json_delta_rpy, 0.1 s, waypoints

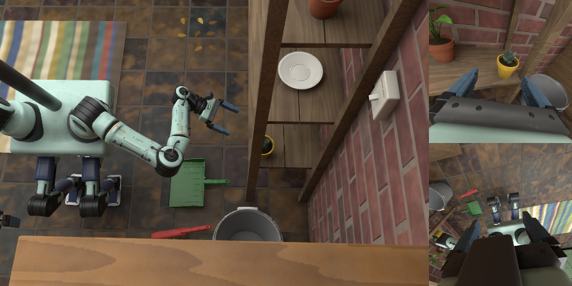R 362 8 471, -15 0 -99, 0 -100 0, 94. L -141 673 129, 30 89 -34, 95 -32 0, 94. Camera 651 677 1727, -40 -4 -92, -3 100 -3

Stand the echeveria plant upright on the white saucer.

{"right": {"position": {"x": -0.1, "y": 0.4, "z": 0.4}}, "left": {"position": {"x": 15.0, "y": 51.0, "z": -43.4}, "rotation": {"roll": -0.1, "pitch": -0.2, "yaw": -18.2}}}
